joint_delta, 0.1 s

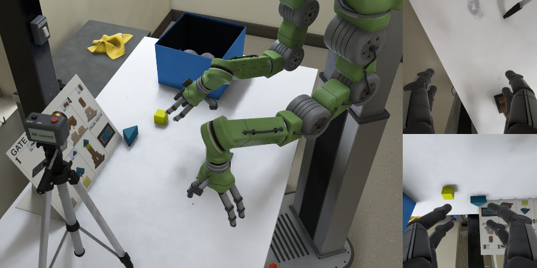R joints -21 -27 25 110 116 102 113, 447 -202 172, 51 -38 -78, 60 80 1, 66, tips 18 -41 147, 18 41 147, -18 41 147, -18 -40 147. L joints 16 -17 78 50 122 146 -132, 479 313 250, 0 0 -100, 54 -84 0, 126, tips 18 74 147, 18 -74 147, -18 -74 147, -18 74 147. Torso joints 785. Base. Camera 786 1124 1297, -23 -70 -67, -95 30 1

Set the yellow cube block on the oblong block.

R632521473467619412437501t500500500i500501500m500500500r500500500 L500501499499500500500500 B500500500
